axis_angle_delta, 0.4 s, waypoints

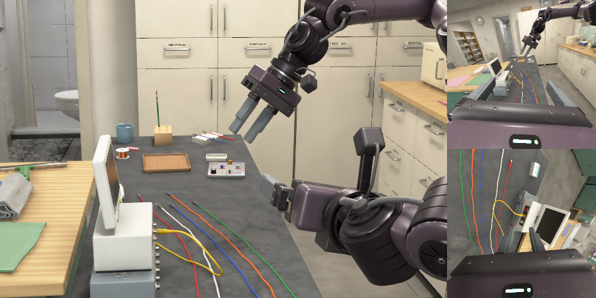R 433 -410 326, 59 4 -81, 75 35 56, 32. L 438 62 367, 3 -99 -10, -98 -1 -21, 110. Camera 683 824 641, -16 -95 -27, -99 17 0

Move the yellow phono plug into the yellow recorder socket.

right position: 5.1 -0.9 -5.8; rotation: 0.55 0.04 -0.83 45.1; gripper: 3.3
left position: 0.0 0.0 0.0; rotation: -0.71 -0.63 -0.31 0.1
